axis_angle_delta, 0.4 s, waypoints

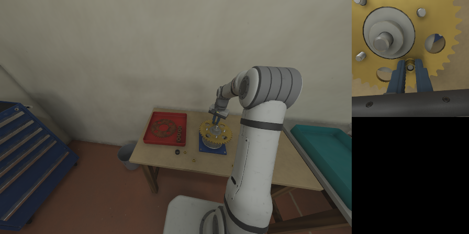R 603 2 149, 0 0 -100, 47 88 0, 14. Base. Head 10 42. Camera 6 165 703, 73 13 -67, 18 -98 0

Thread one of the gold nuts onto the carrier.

position: 0.0 0.0 0.0; rotation: -0.17 -0.99 0.04 0.1; gripper: 0.0
head: -0.1 -0.1
